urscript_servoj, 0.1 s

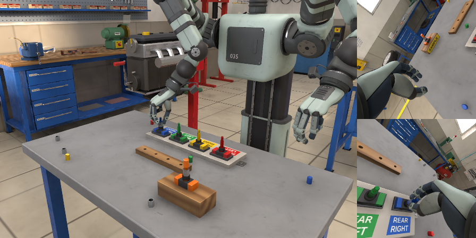R joints 123 0 41 132 66 21 63, 409 -143 61, 1 1 -100, 86 -51 0, 6, tips 12 30 104, 20 48 105, 5 48 105, -8 36 47. L joints 146 9 -44 124 -46 2 -43, 433 349 152, -1 0 -100, -97 26 1, 22, tips 12 -22 105, 20 -56 105, 5 -56 105, -9 -34 55. Torso joints 768. Base. Camera 1074 538 411, -70 -63 -34, -67 74 0
servoj([2.1538, 0.0009, 0.7175, 2.3073, 1.1453, 0.3647, 1.1065]) # right
rq_move(236) # right
set_thumb([0.012, 0.030, 0.104]) # right
set_index([0.020, 0.048, 0.105]) # right
set_middle([0.005, 0.048, 0.105]) # right
set_ring([-0.008, 0.036, 0.047]) # right
servoj([2.5529, 0.1484, -0.7676, 2.1667, -0.8025, 0.0296, -0.7584]) # left
rq_move(186) # left
set_thumb([0.012, -0.022, 0.105]) # left
set_index([0.020, -0.056, 0.105]) # left
set_middle([0.005, -0.056, 0.105]) # left
set_ring([-0.009, -0.034, 0.055]) # left
set_torso([0.768])
set_base([0.000, 0.000, 0.0000])

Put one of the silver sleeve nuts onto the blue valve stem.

servoj([2.1323, -0.1061, 0.7436, 2.1311, 1.1997, 0.0011, 1.4359]) # right
rq_move(255) # right
set_thumb([0.014, 0.039, 0.101]) # right
set_index([0.019, 0.044, 0.103]) # right
set_middle([0.005, 0.045, 0.102]) # right
set_ring([-0.008, 0.035, 0.048]) # right
servoj([2.5503, 0.1491, -0.7659, 2.1645, -0.8021, 0.0302, -0.7569]) # left
rq_move(187) # left
set_thumb([0.013, -0.022, 0.105]) # left
set_middle([0.005, -0.055, 0.105]) # left
set_base([0.000, 0.000, 0.0001])
